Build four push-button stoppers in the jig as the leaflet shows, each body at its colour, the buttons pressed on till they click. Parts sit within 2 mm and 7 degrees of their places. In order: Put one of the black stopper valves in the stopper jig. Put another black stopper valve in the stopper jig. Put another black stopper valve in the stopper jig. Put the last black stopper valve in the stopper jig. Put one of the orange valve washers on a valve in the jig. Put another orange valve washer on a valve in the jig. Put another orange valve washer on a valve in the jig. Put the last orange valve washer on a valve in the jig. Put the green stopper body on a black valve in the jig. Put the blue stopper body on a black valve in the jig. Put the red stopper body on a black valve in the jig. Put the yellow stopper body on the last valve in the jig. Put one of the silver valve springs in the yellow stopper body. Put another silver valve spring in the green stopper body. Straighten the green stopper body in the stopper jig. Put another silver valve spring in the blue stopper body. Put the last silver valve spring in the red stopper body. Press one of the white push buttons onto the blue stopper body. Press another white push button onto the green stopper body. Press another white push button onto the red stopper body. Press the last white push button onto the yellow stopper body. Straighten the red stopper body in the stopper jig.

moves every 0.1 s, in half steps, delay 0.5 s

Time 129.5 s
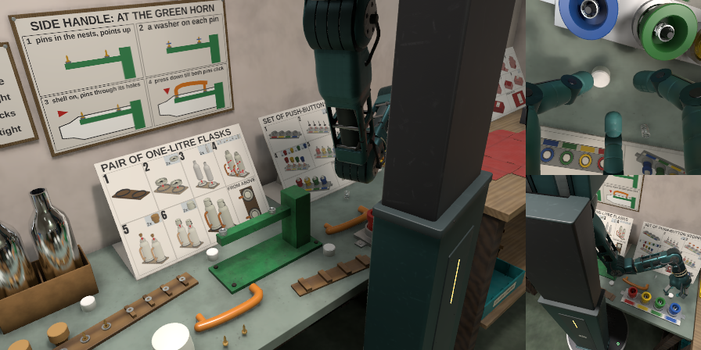C526 R597634517500600500407500463044t500470652i526515653m474515652e548597457

R418526526501490502500
R439526518501492502500
R462524510
R482516505501498502500
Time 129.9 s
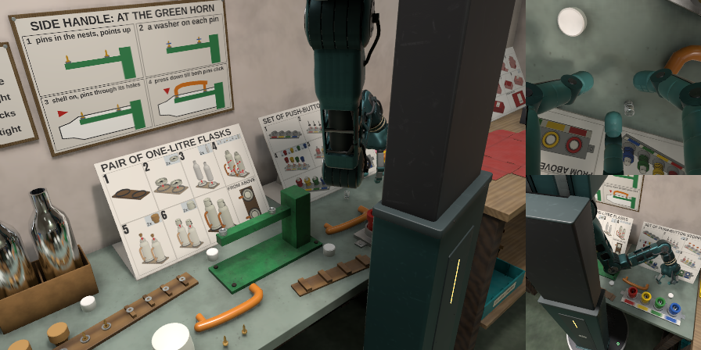C526 R574639524501600500412501453044t500470652i526515653m474515652e539599455

hold
hold
hold
R500520500t500506500i494497500m505497500
